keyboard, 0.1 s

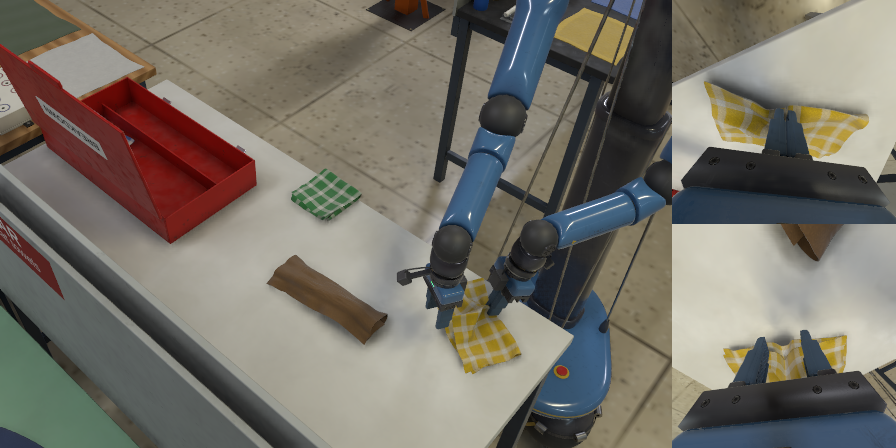R 253 1243 928, 0 100 0, -30 0 95, 46. L 387 1274 969, -26 96 -8, 29 0 -96, 5. Base. Camera 1305, 2 72 69, 100 -3 0

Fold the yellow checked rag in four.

R> d4 f2 w1 L> x1
